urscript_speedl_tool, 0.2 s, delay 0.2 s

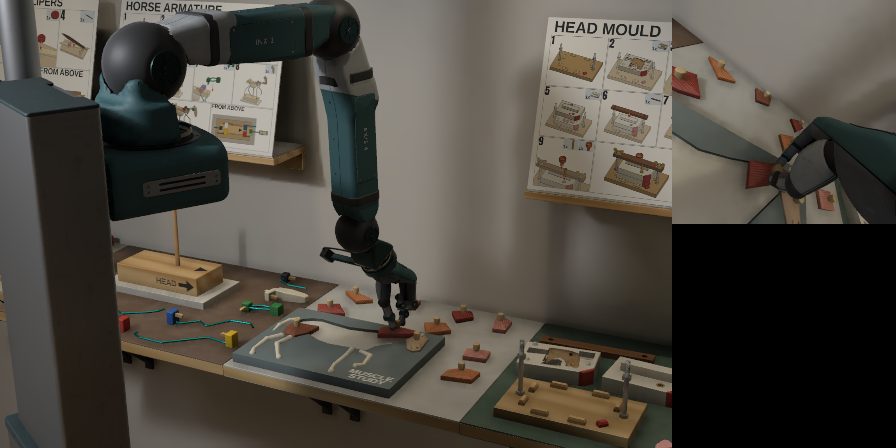R 101 773 1767, 3 100 -3, 70 0 71, 2, tips 15 34 124, 16 58 125, 7 44 68. Camera 820, -1 31 95, 100 2 0

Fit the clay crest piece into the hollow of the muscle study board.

speedl(in_tool([-0.003, 0.007, 0.001, 0.00, 0.00, 0.00]), a=5)
rq_move(255)
set_thumb([0.000, 0.000, 0.000])
set_index([0.000, 0.000, 0.000])
set_middle([0.000, 0.000, 0.000])
